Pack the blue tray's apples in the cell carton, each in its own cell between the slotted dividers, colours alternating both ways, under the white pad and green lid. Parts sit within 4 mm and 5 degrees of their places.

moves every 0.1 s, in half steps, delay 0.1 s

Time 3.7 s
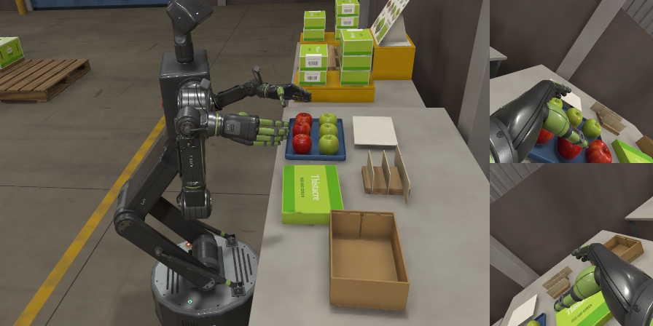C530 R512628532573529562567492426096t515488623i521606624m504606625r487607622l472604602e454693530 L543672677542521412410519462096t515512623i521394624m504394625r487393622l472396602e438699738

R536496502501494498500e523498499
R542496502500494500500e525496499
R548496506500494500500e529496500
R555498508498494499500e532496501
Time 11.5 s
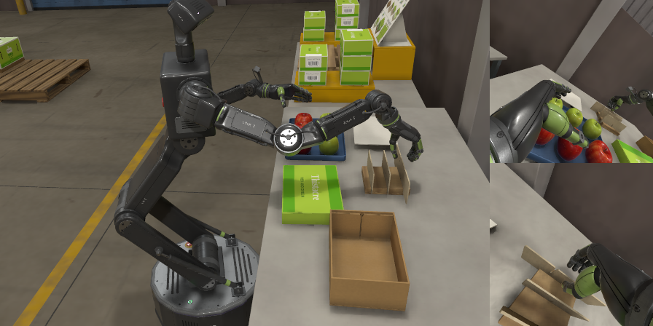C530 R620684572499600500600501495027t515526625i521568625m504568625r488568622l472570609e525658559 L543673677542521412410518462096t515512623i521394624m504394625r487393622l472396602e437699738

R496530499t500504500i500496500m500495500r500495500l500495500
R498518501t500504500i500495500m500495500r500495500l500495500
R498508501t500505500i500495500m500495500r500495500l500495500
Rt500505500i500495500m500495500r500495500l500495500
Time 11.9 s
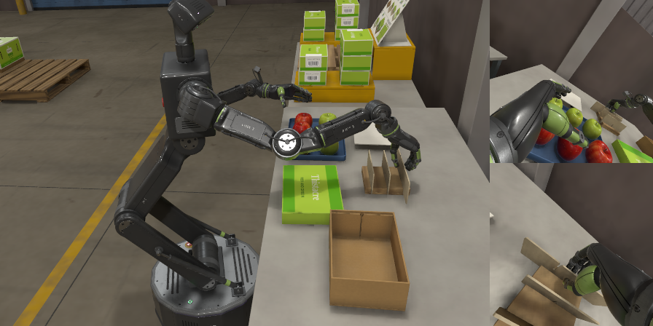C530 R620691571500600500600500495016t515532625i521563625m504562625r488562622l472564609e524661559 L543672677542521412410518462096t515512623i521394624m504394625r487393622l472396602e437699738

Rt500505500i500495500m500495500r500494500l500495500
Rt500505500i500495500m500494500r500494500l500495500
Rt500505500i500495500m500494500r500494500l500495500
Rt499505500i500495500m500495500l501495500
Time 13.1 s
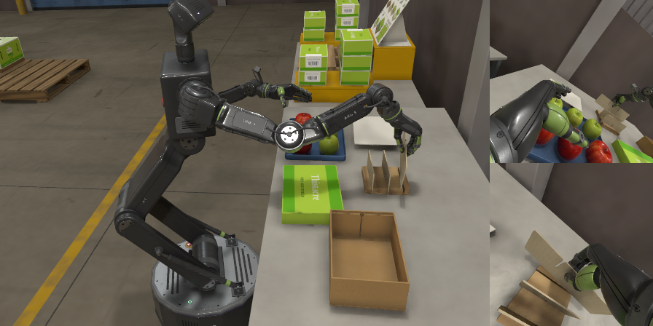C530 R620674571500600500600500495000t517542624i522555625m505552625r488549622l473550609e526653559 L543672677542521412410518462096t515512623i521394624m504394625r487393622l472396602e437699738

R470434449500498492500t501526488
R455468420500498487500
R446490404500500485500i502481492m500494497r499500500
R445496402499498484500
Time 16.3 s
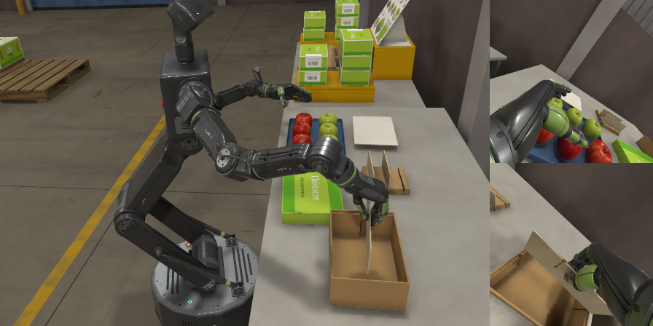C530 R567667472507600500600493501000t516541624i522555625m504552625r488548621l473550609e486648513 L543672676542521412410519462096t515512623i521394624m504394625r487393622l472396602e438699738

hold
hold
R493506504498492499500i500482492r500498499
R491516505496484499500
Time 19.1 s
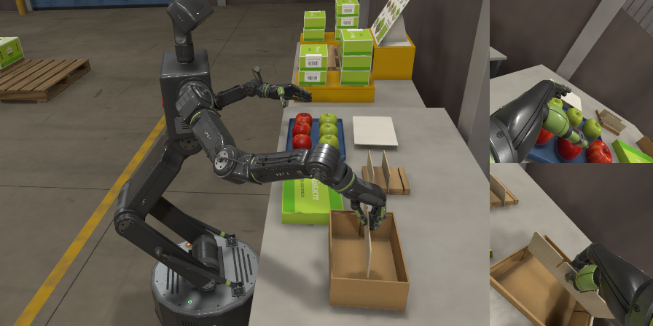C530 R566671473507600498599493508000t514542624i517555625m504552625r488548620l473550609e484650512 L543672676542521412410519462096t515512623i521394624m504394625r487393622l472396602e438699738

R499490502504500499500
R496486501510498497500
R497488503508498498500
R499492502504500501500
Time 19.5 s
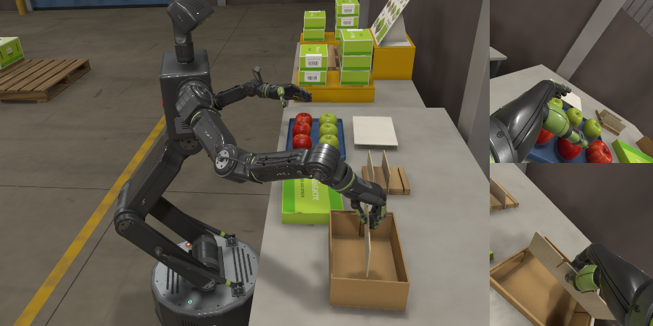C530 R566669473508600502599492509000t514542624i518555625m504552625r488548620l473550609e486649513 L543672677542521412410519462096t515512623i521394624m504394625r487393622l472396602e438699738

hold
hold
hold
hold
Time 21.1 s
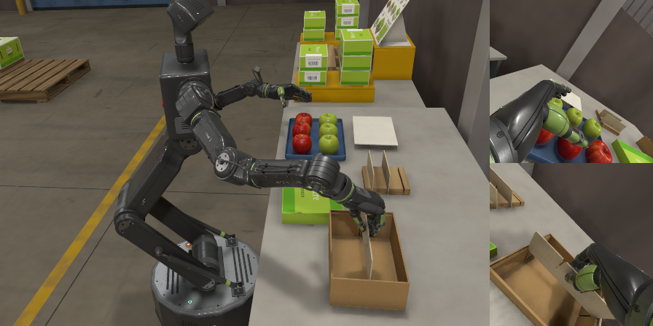C530 R566676473509600503599491513000t514542624i518555625m504552625r488548620l473550609e485651513 L543672676542521412410519462096t515512623i521394624m504394625r487393622l472396602e438699738

R498520501
R498530501t501523490r500498499
R499536502
R497542503
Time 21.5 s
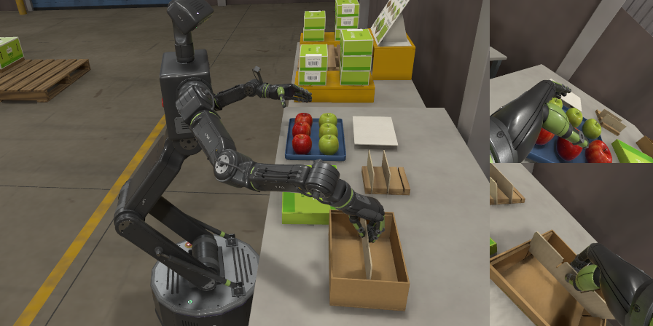C530 R566681473509600503599491513000t514542624i518555625m504552625r487548620l473550609e485653513 L543672676542521412410519462096t515512623i521394624m504394625r487393622l472396602e438699738

R496540501
R499532502e494510500
R499524502
R498514501
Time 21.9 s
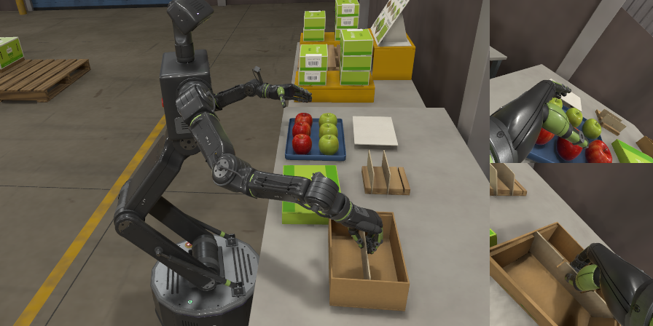C530 R566690473509600503599491513000t514542624i518555625m504552625r487548620l473550609e483657514 L543673676542521412410518462096t515512623i521394624m504394625r487393622l472396602e438699738

R499506502
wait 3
Rt500512496i502489496m500497499r500499500
R499498502t500501500i500499500m500499500r500499500
R499500502t500498500i499502500m500502500r500502500l500502500
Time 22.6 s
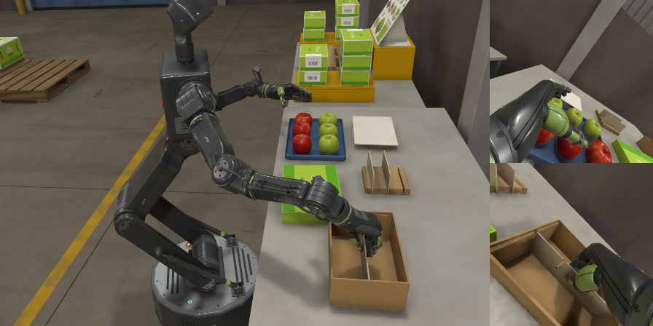C530 R566692473509600503599491513000t515541624i519555626m504552626r487548621l473550609e483658514 L543672676542521412410519462096t515512623i521394624m504394625r487393622l472396602e438699738

Rt499496500i499504500m500504500r500505500l500505500
R499500502t500490500i499511500m500509499r498517501l500515501
Rt500481499i501517499m500514499r500517501l499520500
R498500501t500486500i502511500m500514500r501511500l500515500
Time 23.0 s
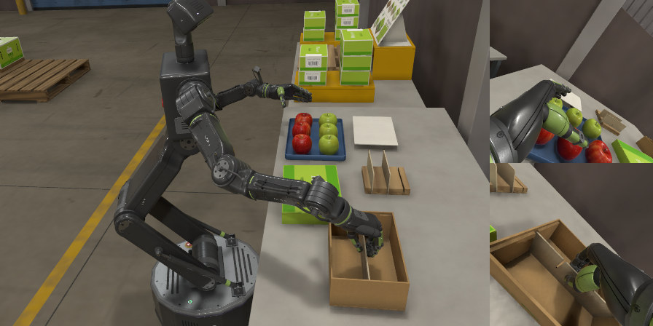C530 R566692473509600503599491513007t514536624i518560626m504556625r486554621l473556610e483658514 L543672676542521412410519462096t515512623i521394624m504394625r487393622l472396602e438699738

R498496501t500492500r502509500l501508499
R499476502i502500500m500505500l500505500
R499450502m500502500r500505500l500503500
R499424502
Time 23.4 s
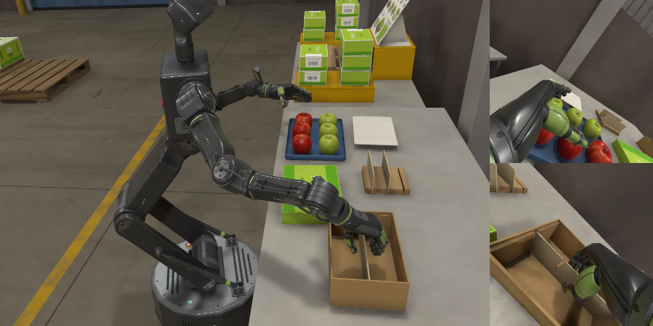C530 R566691473509600503599491513033t515523624i520572626m504570625r488570621l473571609e483657514 L543672676542521412410519462096t515512623i521394624m504394625r487393622l472396602e438699738

R500410506499500498500
R508414527501502489500
R518432553502504480500
R525458570502504472500e468552504
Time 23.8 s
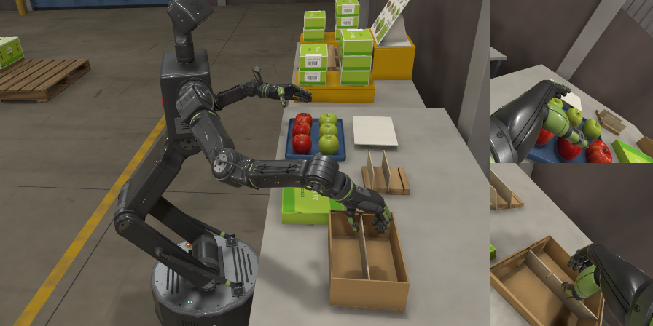C530 R567674476513599503598487513034t515522624i521571625m504571625r487571621l472573610e483652512 L543672677542521412410519462096t515512623i521394624m504394625r487393622l472396602e438699738

R529478581504506465500e472578517
R529490583504506465500
R532490584504506465500
R533492588504506465500
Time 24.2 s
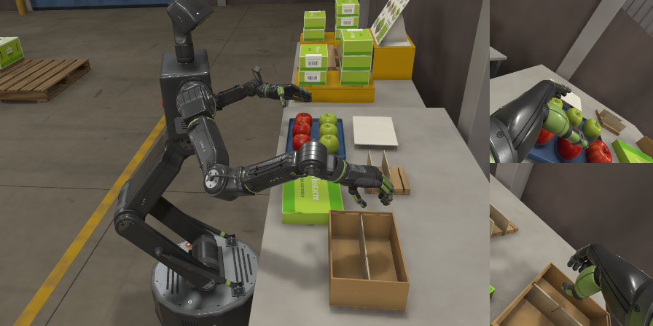C530 R575667493536593504593464509034t515522624i521571625m504571625r487571621l472573610e476667515 L543672676542521412410519462096t515512623i521394624m504394625r487393622l472396602e438699738

R536494591503506470500
R539496595502506480500
R542496596500506492500
R544496597499506504500e544510528
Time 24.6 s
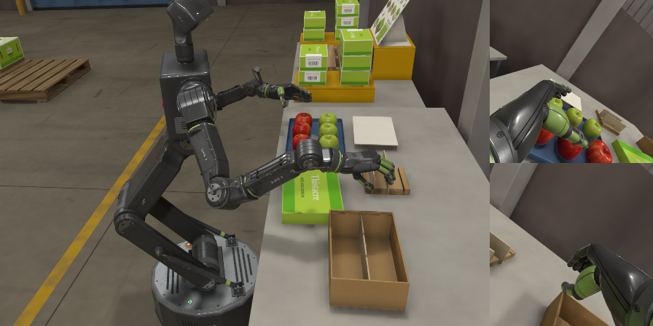C530 R584666513555583504583445504034t515522624i521571625m504571625r487571621l472573610e476680523 L543672676542521412410519462096t515512623i521394624m504394625r487393622l472396602e438699738

R546496597500504515500e563494527
R545498593499504525500e574478523
R541500588500504534500e583466527
R540500582500504535500e589460538
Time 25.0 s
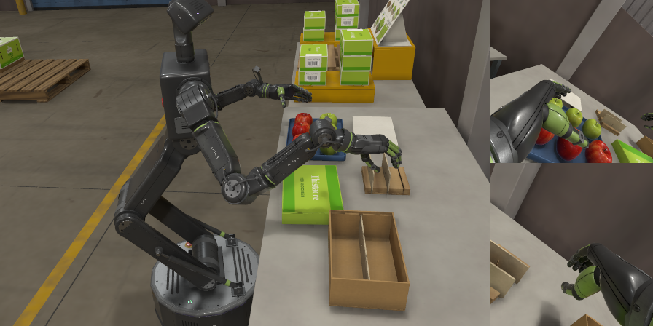C530 R594666534547588501588453500034t515522624i521571625m504571625r487571621l472573610e489679529 L543673676542521412410518462096t515512623i521394624m504394625r487393622l472396602e438699738

R538500578500502535500
R536502579500502535500
R536506579500504534500
R533514574499504532500
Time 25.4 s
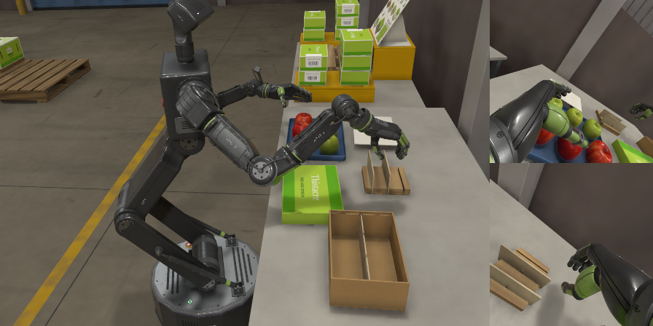C530 R602667551520598501598480497034t515522624i521571625m504571625r487571621l472573610e509670539 L543672677542521412410518461096t515512623i521394624m504394625r487393622l472396602e438699738

R528526565500502529500
R516536539499500517500
R504538513499500504500
R498530501
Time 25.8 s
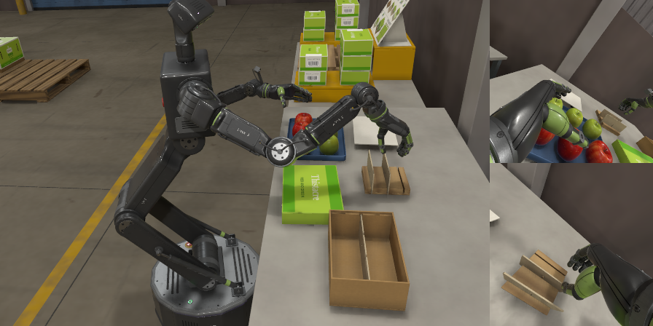C530 R608673564500600500600500495034t515522624i521571625m504571625r487571621l472573610e520664551 L544673677542521412410518461096t515512623i521394624m504394625r487393622l472396602e438699738

R498518499
R498508499
R498502501
R498500501
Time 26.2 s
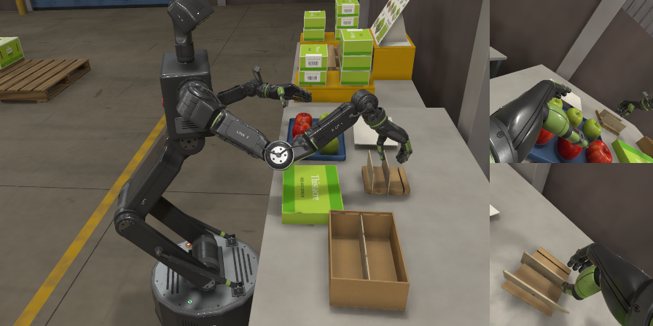C530 R608679564500600500600500495034t515522624i521571625m504571625r487571621l472573610e518666551 L543672677542521412410519462096t515512623i521394624m504394625r487393622l472396602e438699738

hold
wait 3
R498498499
hold
R498498499
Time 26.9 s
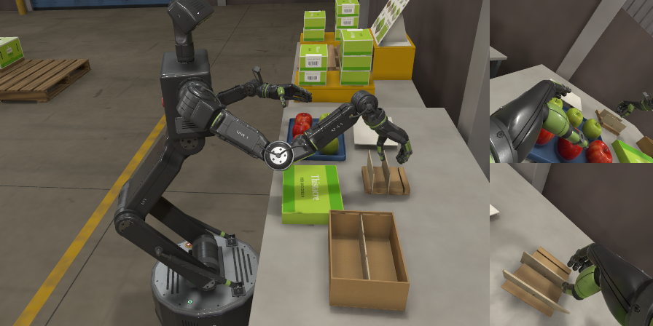C530 R608679564500600500600500495034t515522624i521571625m504571625r487571621l472573610e518667551 L543672677542521412410518462096t515512623i521394624m504394625r487393622l472396602e438699738

hold
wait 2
R498514501t500506500i500495500m500495500r500496500l500496500
R498532501
R496538501t500506500i500495500m500495500r500496500l500495500
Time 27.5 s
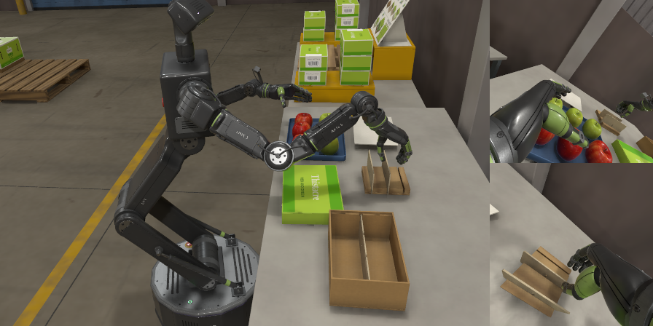C530 R608680563500600500600500495032t515524624i521570625m504570625r487571621l472572610e518667551 L543672677542521412410518462096t515512623i521394624m504394625r487393622l472396602e438699738

R496536501t500505500i500495500m500495500r500496500l500495500
R498534501t500504500i500495500m500495500r500496500l500494500
R498530501t500504500i500495500m500495500r500496500l500494500
R498516501t500504500i500495500m500495500r500496500l500494500
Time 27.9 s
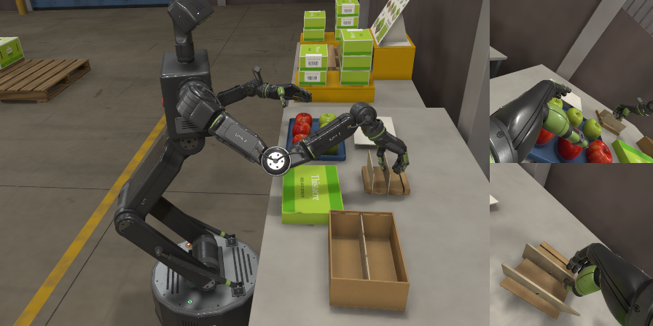C530 R608689564500600500600500495018t515531625i521563625m504563625r487565621l472566610e515672551 L543672677542521412410518462096t515512623i521394624m504394625r487393622l472396602e438699738

Rt500505500i500495500m500495500r500496500l500494500
Rt500505500i500495500m500495500r500496500l500494500
Rt500505500i500494500m500495500r500496500l500494500
Rt500505500i500494500m500495500r500495500l500495500
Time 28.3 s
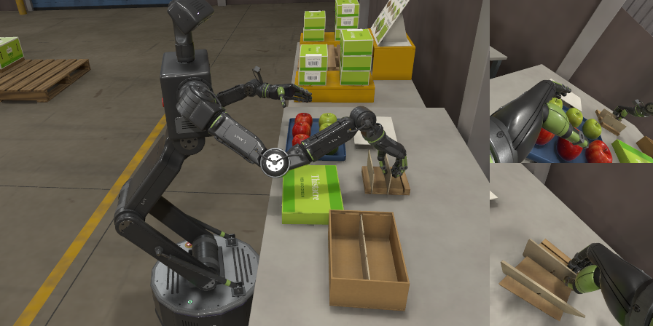C530 R608692564500600500600500495006t515536625i521557626m504557625r487560621l472558610e515673551 L543672677542521412410518462096t515512623i521394624m504394625r487393622l472396602e438699738

Rt500501500m500497500r500494500l501496500
R498494501t500505498i500498499m500500499r500492500
R498488501t501512495i500495497m500499498
R498472501t502518493i499492496m500497498
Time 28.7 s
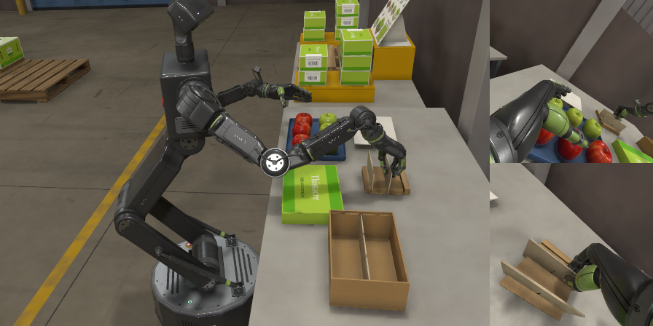C530 R608691564500600500600500495001t515538625i521553626m504553625r487553622l473553610e515673551 L543672677542521412410518462096t515512623i521394624m504394625r487393622l472396602e438699738

R498454501t502516494r501497499
R498428501t501515494i499491496r501496498l500499499
R498406501i500490496
R495396497500502500500r500498499
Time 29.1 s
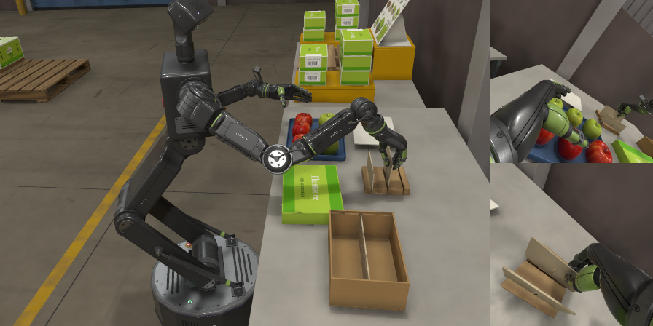C530 R608682564500600500600500495000t515540624i520554625m504553624r488550622l473552609e517668551 L543672677542521412410518462096t515512623i521394624m504394625r487393622l472396602e438699738

R491398490499506496500
R482422470495512485500
R472454450495520476500
R465478442496524472500
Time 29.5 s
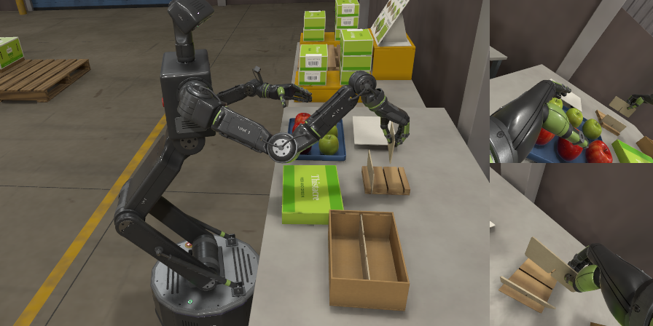C530 R606661561506600498599494490000t516540624i522554625m504553624r487550621l473551609e520660549 L543673677542521412410518462096t515512623i521394624m504394625r487393622l472396602e438699738

R465488440494524473500
R467492441492524473500
R469492445492526473500
R467494445490526474500
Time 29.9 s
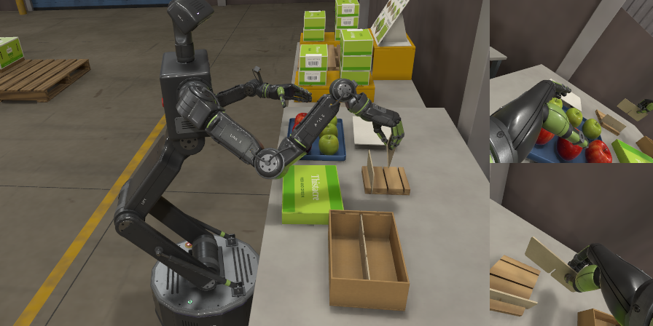C530 R600658547526596491592473473000t516540624i522554625m504553624r487550621l473551609e510668539 L543672677542521412410519462096t515512623i521394624m504394625r487393622l472396602e438699738

R467494445488524474500
R469496445486524475500
R469496445486524475500
R465496442485526477500
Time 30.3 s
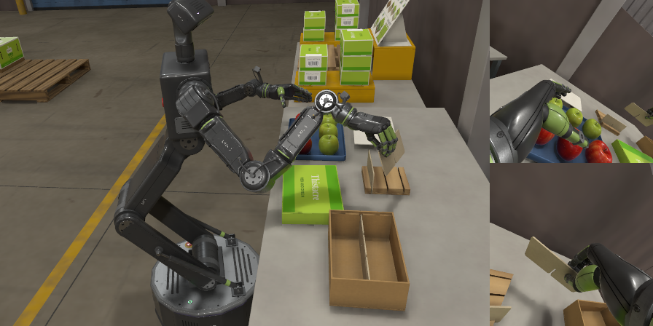C530 R593657535542588477578452460000t516540624i522554625m504553624r487550621l473551609e499674532 L543672677542521412410518462096t515512623i521394624m504394625r487393622l472396602e438699738

R464496438485528479500
R464498431487530483500e461510481
R460500424490534488500t500514495m501497498r501497499e468504483
R459500420494536495500e482500489
